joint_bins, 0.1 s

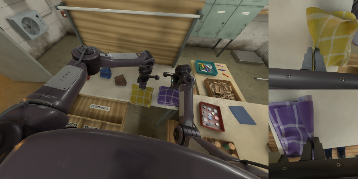R joints 26 -3 2 80 -18 -103 -72, 582 -194 885, 5 -1 -100, 100 -1 5, 4. L joints 85 9 -105 67 -72 -1 58, 545 29 883, 5 0 -100, -100 2 -5, 4. Torso joints 780. Base. Head 12 56. Camera 126 14 1478, 54 11 -83, 20 -98 0

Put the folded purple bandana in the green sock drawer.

128 128 128 130 128 127 128 10 129 128 129 129 127 128 128 9 128 128 128 128 128 128
